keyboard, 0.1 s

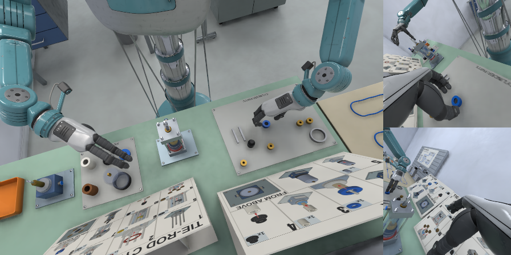R -236 465 169, 46 88 -11, 71 -44 -55, 96, tips 15 -12 123, 21 106 124, 4 106 125. L 189 628 321, 0 100 0, 98 0 20, 43, tips 15 -18 124, 24 -76 125, 6 -76 126. Base. Camera 669, -9 90 43, 99 10 0

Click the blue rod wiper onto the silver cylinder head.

L> d1 f6
